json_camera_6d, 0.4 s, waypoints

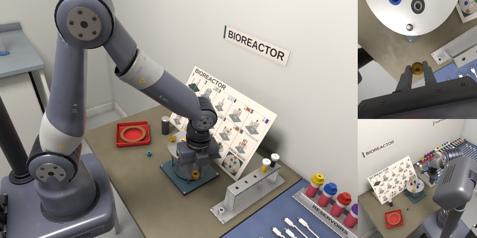R 50 165 798, -3 80 60, 96 -15 24, 26. Base. Camera 772, 2 -80 -60
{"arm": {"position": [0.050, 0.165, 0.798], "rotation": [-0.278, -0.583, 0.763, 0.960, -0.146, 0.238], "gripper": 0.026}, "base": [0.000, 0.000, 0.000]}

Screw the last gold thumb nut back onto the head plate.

{"arm": {"position": [0.041, 0.111, 0.828], "rotation": [-0.898, -0.283, 0.337, 0.439, -0.531, 0.725], "gripper": 0.000}, "base": [0.000, 0.000, 0.000]}
